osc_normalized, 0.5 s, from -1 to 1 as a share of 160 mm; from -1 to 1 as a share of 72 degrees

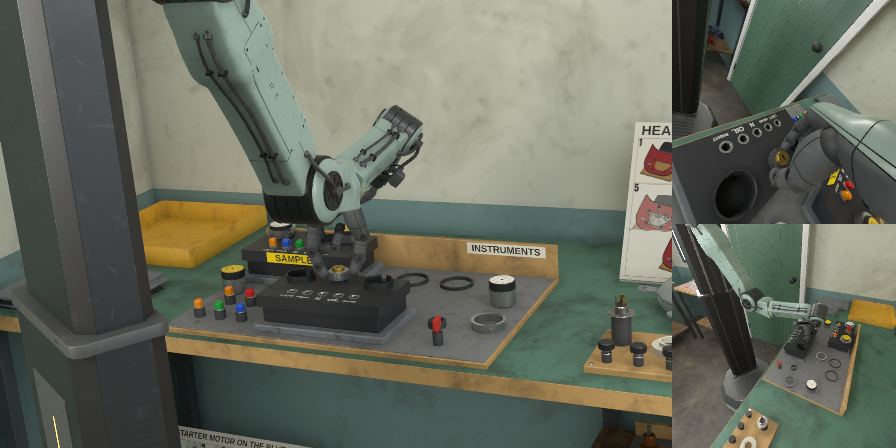R 430 341 105, 0 1 -100, -86 51 0, 18, tips 20 30 149, 20 83 150, 8 52 89, -13 48 79. Base. Camera -476 -1279 747, 47 83 -29, 85 -51 -9

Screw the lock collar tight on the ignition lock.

[0.002, 0.002, -0.005, 0.001, 0.004, -0.417, 0.99, 0.008, 0.114, -0.030, 0.017, -0.100, -0.030, 0.001, -0.001, -0.027, 0.000, 0.000, -0.023, 0.000, 0.000, 0.000]
